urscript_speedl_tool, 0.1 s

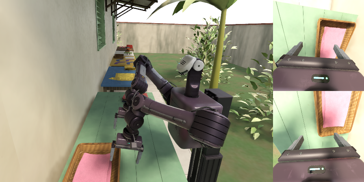R -54 563 879, -17 99 -1, -98 -17 -7, 108. L -37 564 620, -18 98 -2, -98 -18 -6, 110. Base. Camera 1625, 1 35 94, 100 -3 0

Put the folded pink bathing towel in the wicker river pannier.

halt
